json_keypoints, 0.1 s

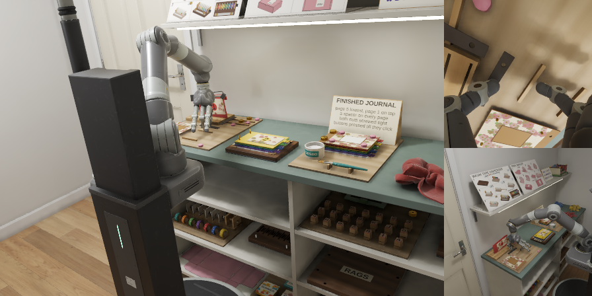R 597 273 850, -8 -4 -100, -89 -44 9, 60, tips 0 -43 167, 30 125 157, 0 41 170, -30 124 157. Base. Camera -722 -909 1435, 71 60 -37, 61 -79 -11
{"arm": {"points": [607.1, 277.5, 969.9, 633.2, 290.6, 846.8, 561.3, 255.4, 854.0], "thumb": [0.0, -43.1, 167.4], "index": [30.3, 124.7, 156.8], "middle": [0.0, 40.7, 169.6], "ring": [-30.3, 124.4, 156.7]}, "base": [0.0, 0.0, 0.000]}

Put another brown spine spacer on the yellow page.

{"arm": {"points": [607.2, 268.0, 967.6, 632.4, 280.3, 844.2, 560.5, 245.4, 852.2], "thumb": [0.0, -42.2, 167.4], "index": [30.3, 124.8, 156.7], "middle": [0.0, 41.4, 170.2], "ring": [-30.3, 124.5, 156.6]}}
